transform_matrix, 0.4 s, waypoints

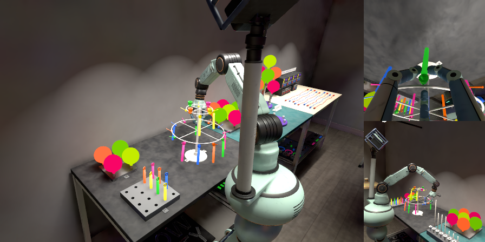R 512 -193 939, -11 22 -97, -98 -21 6, 43, tips 0 -14 147, 12 8 147, -52 30 147. Base. Camera -385 866 1579, 63 -65 -42, -70 -71 4
matrix: 0.185 -0.976 -0.111 0.512 -0.953 -0.206 0.222 -0.193 -0.239 0.064 -0.969 0.939; gripper: 0.043; thumb: 0.000 -0.014 0.147; index: 0.012 0.008 0.147; middle: -0.052 0.030 0.147
base: 0.000 0.000 0.000

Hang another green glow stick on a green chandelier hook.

matrix: 0.185 -0.976 -0.111 0.512 -0.953 -0.206 0.222 -0.193 -0.240 0.064 -0.969 0.939; gripper: 0.045; thumb: 0.000 -0.017 0.146; index: 0.016 0.010 0.147; middle: -0.049 0.028 0.147
